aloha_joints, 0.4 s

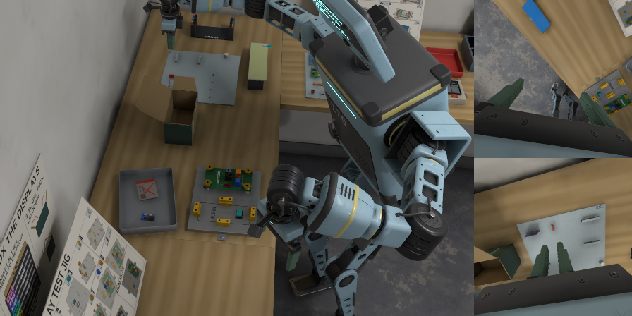R joints 101 77 -74 61 -95 94 10, 436 -686 163, 0 1 -100, -45 -89 0, 17. L joints 128 55 -88 89 100 -105 45, 513 361 306, 0 0 -100, 17 -98 0, 110. Torso joints 448. Base. Camera 958 1077 1430, -30 -64 -71, -93 38 5
[2.238, 0.964, -1.540, 1.556, 1.741, -1.839, 0.792, 1.00, 1.759, 1.346, -1.289, 1.062, -1.650, 1.641, 0.170, 0.15, 0.448, 0.000, 0.000, 0.000]

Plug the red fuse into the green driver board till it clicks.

[2.238, 0.964, -1.540, 1.556, 1.741, -1.840, 0.792, 1.00, 1.565, 1.318, -1.330, 1.024, -1.583, 1.411, 0.157, 0.15, 0.448, 0.000, 0.000, 0.000]
